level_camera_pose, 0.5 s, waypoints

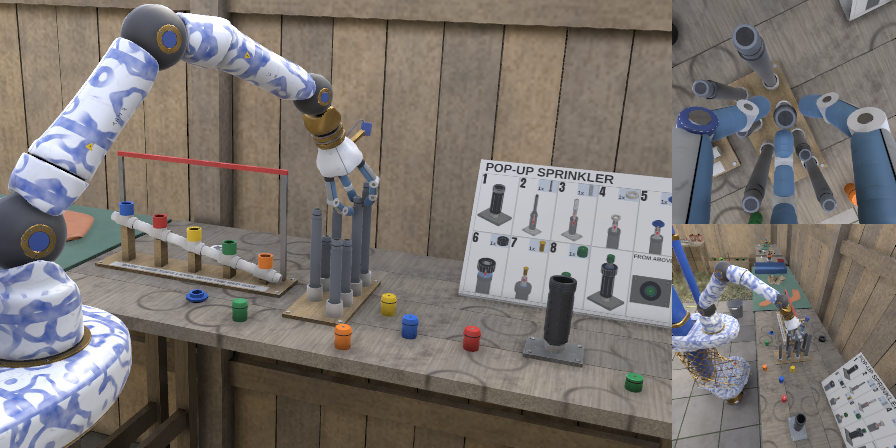R 53 376 1428, 36 87 34, 30 24 -92, 29, tips 0 -22 147, 20 11 147, -20 11 147. Base. Camera 581, 1 28 96, 100 -3 0
R513594607536587534530524408029t500500500i500500500m500500500 B500500500

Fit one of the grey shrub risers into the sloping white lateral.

R513597607536587535530524408005t500509498i490494497m510495497
